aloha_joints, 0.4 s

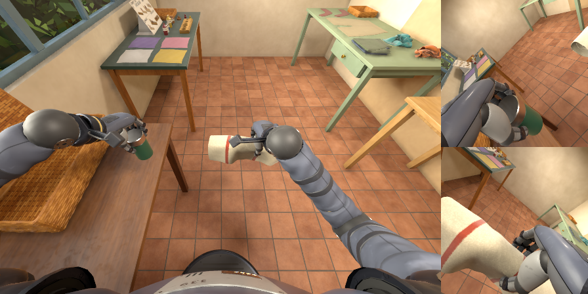R joints 28 23 -36 130 6 -101 42, 494 -121 212, 18 -1 -98, 98 0 18, 52, tips 15 8 124, 21 75 126, 3 75 126, -13 72 121, -28 69 109. L joints 32 73 -30 135 53 -67 41, 463 259 263, 14 -4 -99, -96 25 -14, 48, tips 15 -14 125, 21 -76 125, 4 -76 125, -13 -70 122, -27 -72 109. Torso joints 759. Base. Head 0 52. Camera 126 0 664, 62 0 -79, 0 -100 0
[0.556, 1.268, -0.521, 2.356, 0.930, -1.170, 0.714, 0.50, 0.015, -0.014, 0.125, 0.021, -0.076, 0.125, 0.004, -0.076, 0.125, -0.013, -0.070, 0.122, -0.027, -0.072, 0.109, 0.483, 0.401, -0.631, 2.265, 0.099, -1.755, 0.739, 0.54, 0.015, 0.008, 0.124, 0.021, 0.075, 0.126, 0.003, 0.075, 0.126, -0.013, 0.072, 0.121, -0.028, 0.069, 0.109, 0.759, 0.000, 0.000, 0.000, 0.001, 0.907]

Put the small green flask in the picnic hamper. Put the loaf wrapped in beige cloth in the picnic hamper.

[0.558, 1.269, -0.519, 2.359, 0.932, -1.172, 0.715, 0.34, 0.016, -0.033, 0.122, 0.020, -0.065, 0.123, 0.005, -0.069, 0.124, -0.013, -0.070, 0.122, -0.027, -0.072, 0.109, 0.483, 0.402, -0.630, 2.267, 0.099, -1.758, 0.739, 0.39, 0.016, 0.029, 0.122, 0.020, 0.062, 0.123, 0.004, 0.067, 0.124, -0.012, 0.070, 0.121, -0.028, 0.069, 0.109, 0.759, 0.015, 0.000, 0.000, 0.001, 0.907]
